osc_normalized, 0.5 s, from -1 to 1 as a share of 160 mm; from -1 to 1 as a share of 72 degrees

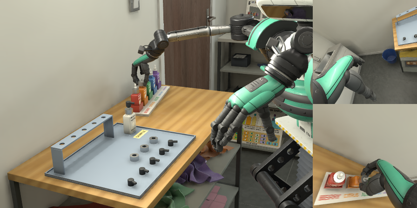R 467 -607 109, 0 0 -100, 66 -75 0, 22, tips 15 28 124, 24 64 125, 6 66 125, -10 41 57, -22 41 52. L 370 363 275, 0 0 -100, -100 0 0, 96, tips 15 12 123, 21 -106 124, 4 -106 125, -13 -107 122, -28 -104 102. Base. Camera 653 1094 636, -14 -93 -34, -99 16 -3

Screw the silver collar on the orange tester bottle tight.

[-0.002, -0.001, -0.001, -0.002, -0.004, -0.811, 0.85, 0.006, 0.002, -0.001, 0.000, 0.000, 0.000, 0.000, 0.000, 0.000, -0.005, 0.013, -0.014, 0.000, 0.000, 0.000, 0.000, 0.000, 0.000, 0.000, 0.000, 0.000, -1.00, 0.000, 0.000, 0.000, 0.000, 0.000, 0.000, 0.000, 0.000, 0.000, 0.000, 0.000, 0.000, 0.000, 0.000, 0.000, 0.000, 0.000, 0.000]
